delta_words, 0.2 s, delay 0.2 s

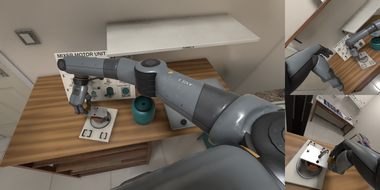R -281 564 334, -1 100 0, -32 0 -95, 16, tips 16 30 123, 25 65 124, 6 61 122, -13 41 65. L -423 103 136, -1 100 0, -1 0 -100, 96, tips 17 13 122, 29 -106 123, 6 -107 125, -18 -107 121. Base. Head -20 54. Camera 1589, 0 80 59, 100 0 0

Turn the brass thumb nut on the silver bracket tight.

R right 1 cw 27 close 16t502510498i500494499m500497499r500500497 L right 0 B500500500
